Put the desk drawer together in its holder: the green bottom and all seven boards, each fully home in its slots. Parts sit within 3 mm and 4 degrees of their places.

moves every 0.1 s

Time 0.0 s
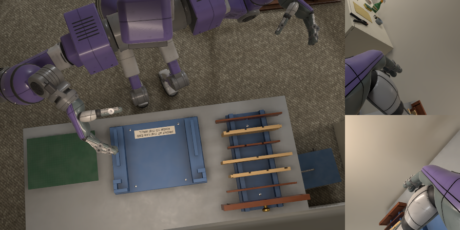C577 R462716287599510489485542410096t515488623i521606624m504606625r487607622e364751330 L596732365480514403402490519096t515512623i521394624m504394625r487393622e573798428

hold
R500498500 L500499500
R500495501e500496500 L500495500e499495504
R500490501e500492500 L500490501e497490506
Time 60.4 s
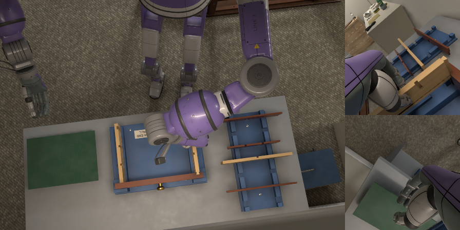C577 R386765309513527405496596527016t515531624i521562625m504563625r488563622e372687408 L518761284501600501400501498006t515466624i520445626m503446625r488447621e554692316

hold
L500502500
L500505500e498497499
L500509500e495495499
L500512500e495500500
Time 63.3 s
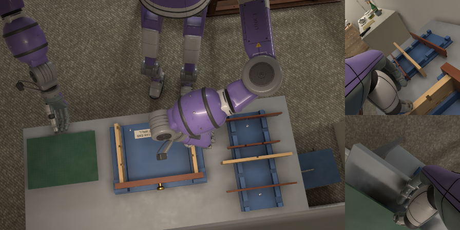C577 R396789301513527405496596527016t515531624i521562625m504563625r488563622e377706395 L521762284504600496400504508027t515474624i521432625m504432625r488432621e556690316

L523486498493519494500
L529490498492522493500
L530493497492523493500
L531494497492524493500
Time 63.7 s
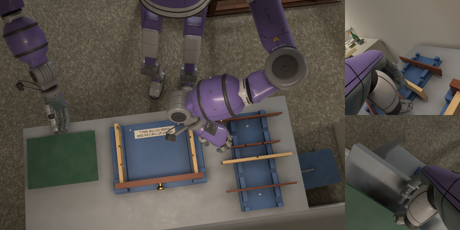C577 R396789301513527405496596527016t515531624i521562625m504563625r488563622e377706395 L534758282510598481410517540027t515474624i521432625m504432625r488432621e568683318

L531494498492524493500
L531496498493525493500
L532498497495525493500e544499523
L532499496498525493500e549506531
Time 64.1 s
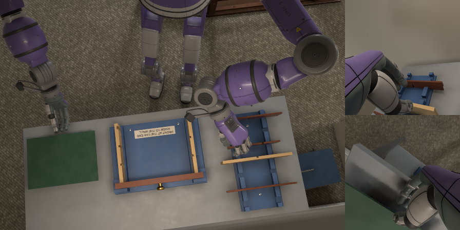C577 R396789301513527405496596527016t515531624i521562625m504563625r488563622e377706395 L548756280511594469433530568027t515474624i521432625m504432625r488432621e585680326

L533500496499525492500e550506537
L533500496500525492500e547505543
L533501496500525493500e544505548
L531501496500523493500e538505548
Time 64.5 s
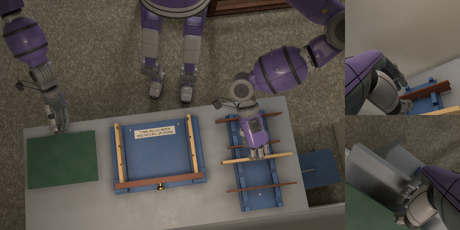C577 R396789301513527405496596527016t515531624i521562625m504563625r488563622e377706395 L562757279510593465467536588027t515474624i521432625m504432625r488432621e606682344

L527501497500520494500e528504542
L521500497500515496500e518502531
L513501498500509498500e510499518
L506501498500504499500
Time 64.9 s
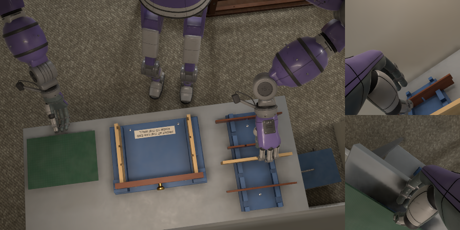C577 R396789301513527405496596527016t515531624i521562625m504563625r488563622e377706395 L570757278508593464488537592027t515474624i521432625m504432625r488432621e614683358

hold
L501500500500500500500
hold
hold
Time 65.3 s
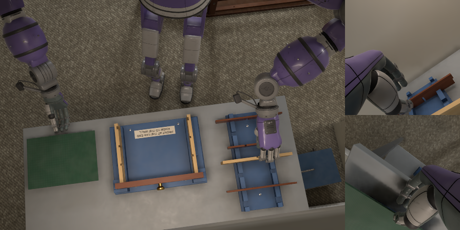C577 R396789301513527405496596527016t515531624i521562625m504563625r488563622e377706395 L570757278508593464488537592027t515474624i521432625m504432625r488432621e615683358

R500500496
R501500492
R502500485
R502500480
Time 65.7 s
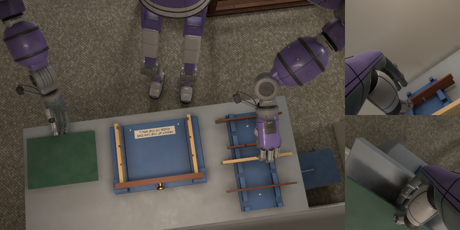C577 R397789296513527405496596527016t515531624i521562625m504563625r488563622e378707392 L570757278508593464488537592027t515474624i521432625m504432625r488432621e615683358

R502499477
R503500476
R503500476
R503500478
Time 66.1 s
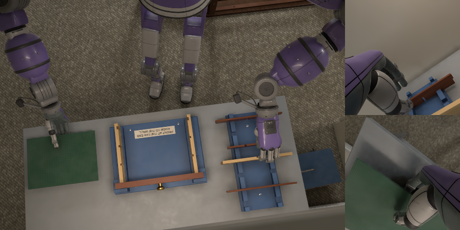C577 R398789287513527405496596527016t515531624i521562625m504563625r488563622e382709384 L570757278508593464488537592027t515474624i521432625m504432625r488432621e615683358

R502500484
R501500490
R501499495
hold
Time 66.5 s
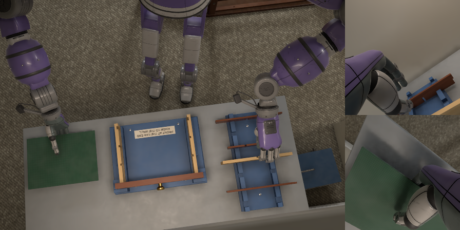C577 R399788282513527405496596527016t515531624i521562625m504563625r488563622e384710380 L570757278508593464488537592027t515474624i521432625m504432625r488432621e615683358

R500500500
hold
Rt500502500i500498500m500498500r500497500
Rt500504500i500496500m500496500r500495500
Rt500504500i500496500m500496500r500495500
Rt500504500i500496500m500496500r500495500
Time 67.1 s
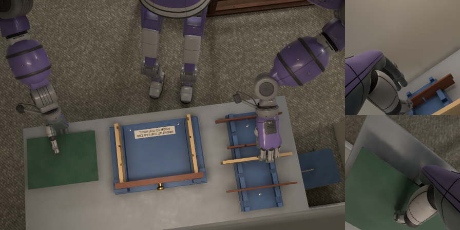C577 R399788282513527405496596527010t515534624i521559625m504559625r488558622e384710380 L570757278508593464488537592027t515474624i521432625m504432625r488432621e615683358

Rt500504500i500495500m500496500r500494500
Rt500504500i500495500m500496500r500500499
Rt500504500i500495500m500495500r500501499
Rt500499500i500499500m500495500
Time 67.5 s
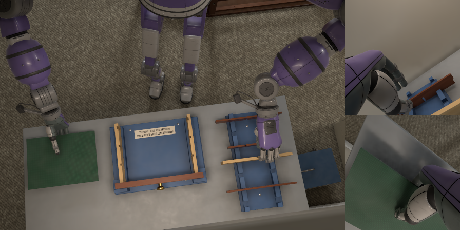C577 R399789282513527405496596527002t515538625i521555626m504555626r487557621e384710380 L570757278508593464488537592027t515474624i521432625m504432625r488432621e615683358

Rt500506498i500496498m500499499
Rt502519492i499489495m500496497r500498499
Rt504530485i499484492m501493495r501497499
Rt504531484i498481491m501491495r501497499
